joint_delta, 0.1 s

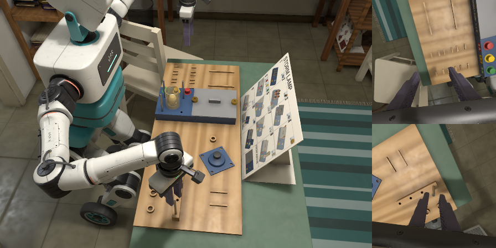R joints 106 66 -91 87 -84 104 -128, 466 -425 156, -1 0 -100, -51 -86 0, 24. L joints 132 69 -110 115 111 -101 45, 371 330 188, 0 0 -100, 0 -100 0, 71. Torso joints 255. Base. Camera 604 -866 1049, -13 63 -77, 98 19 -2

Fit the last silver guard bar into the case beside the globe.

R499500500501495498498500 B500500500
